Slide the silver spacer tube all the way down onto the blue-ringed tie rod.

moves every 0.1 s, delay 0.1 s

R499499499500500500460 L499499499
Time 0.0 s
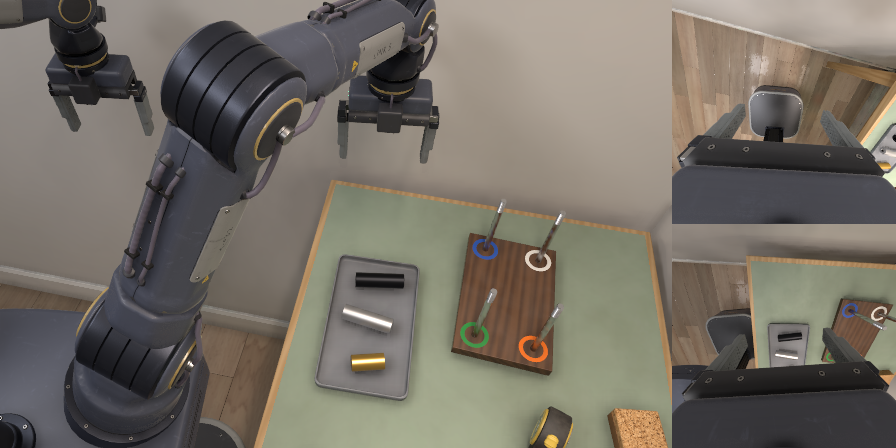C551 R523655404500600500600500493110e483575340 L415661424500600500600500493110e360577373

R499499497500501500460
R499500494500503501460
R499502488499506502500
R498503483498510503500
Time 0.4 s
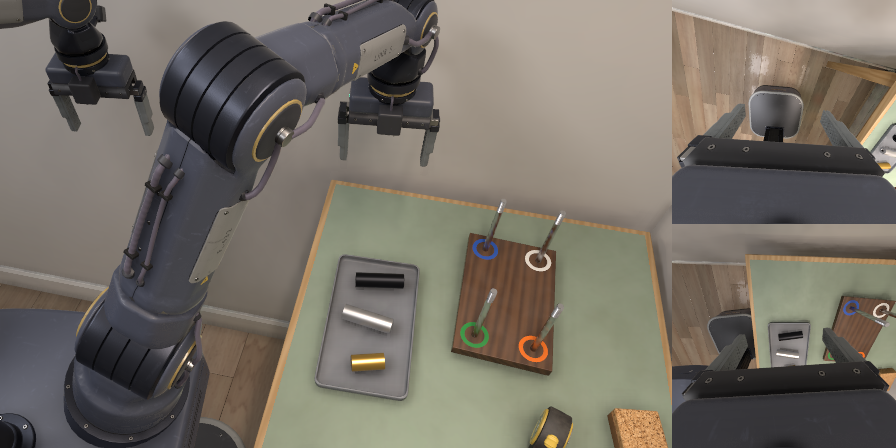C551 R523656402498600499599502488098e483575339 L415661424500600500600500493110e360577373

R498504479497513503460
R499506477497516504465
R498507477497517505500
R498507478497518505500
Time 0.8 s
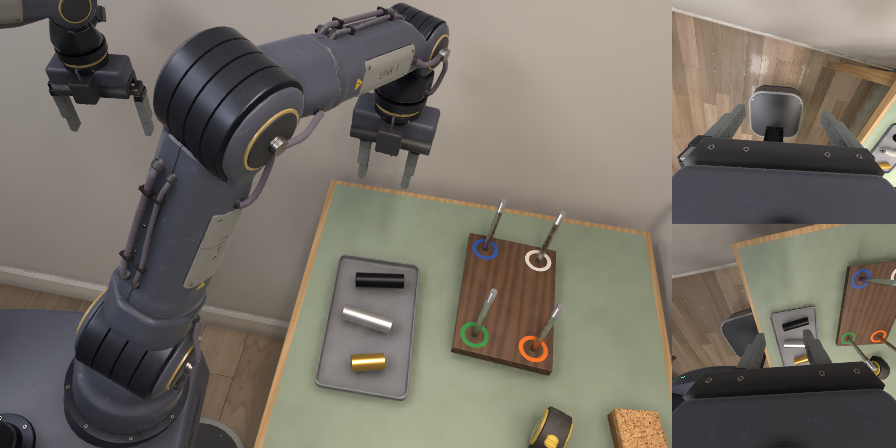C551 R523659391490599496592507463048e483574336 L415661424500600500600500493110e360577373

R498506480497517505500
R498506481497517505500
R498506482497518505500
R498507483497518505500
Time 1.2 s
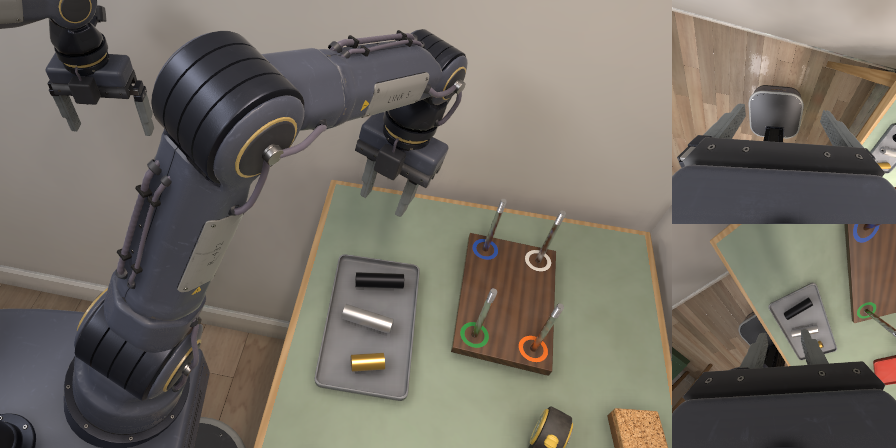C551 R522663384481598495578512439048e483574335 L415661424500600500600500493110e360577373

R498507484496517505500
R498507484496517505500
R498508484497518505500
R498508485497517504500
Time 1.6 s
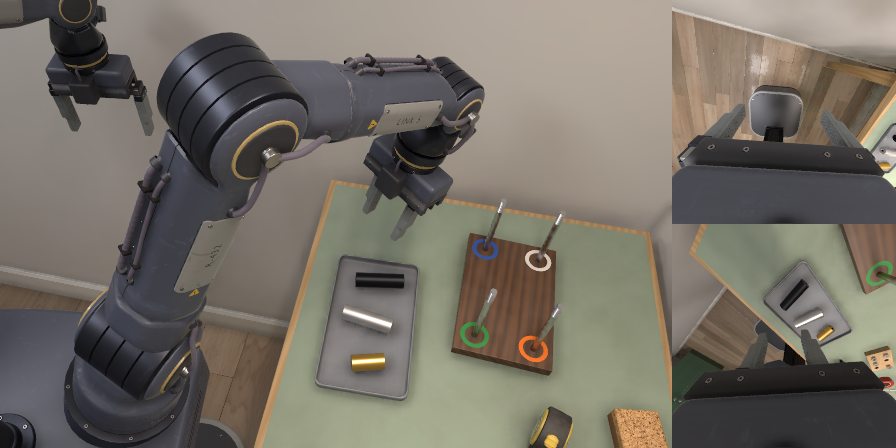C551 R522666378474596496561513422048e484574335 L415661424500600500600500493110e360578373

R498508485497517504500
R498509485497518505500
R498509485497517505500
R498510486497517505500
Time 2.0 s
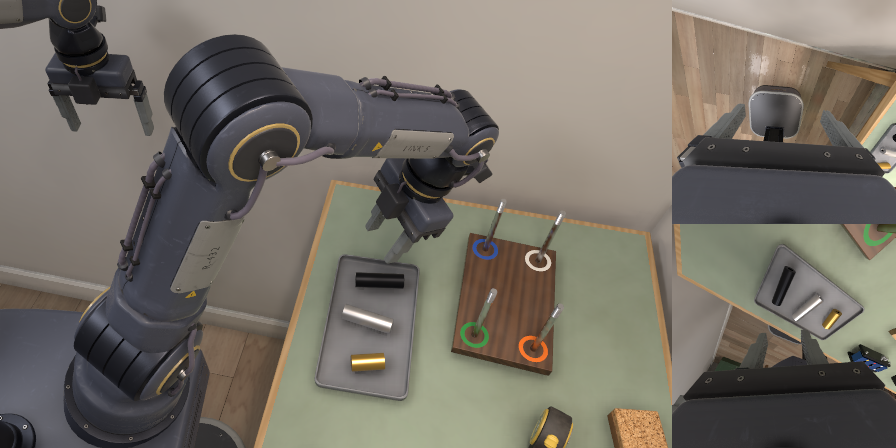C551 R522670372466594499537513408048e485575335 L415661424500600500600500493110e360577373

R498511487497518505500
R499511487497518505500
R499512487497517505500
R499513488497517505500
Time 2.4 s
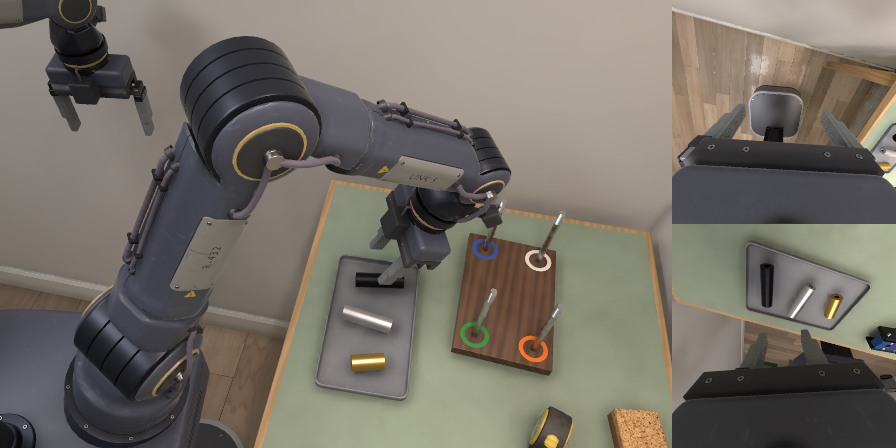C551 R522675366459591505511510401048e487576337 L415661424500600500600500493110e360577373

R498514488497517505500
R498515488496517504500
R499517490496517504500
R499519491497517504500
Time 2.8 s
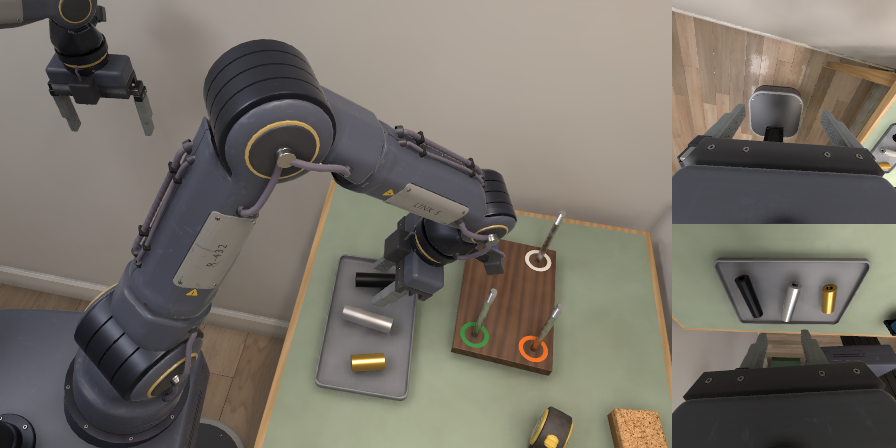C551 R521683362455589511484504401048e491579340 L415661424500600500600500493110e360577373

R499519492498514504500
R499517495498511503500
R499513497499507502500
R499510498
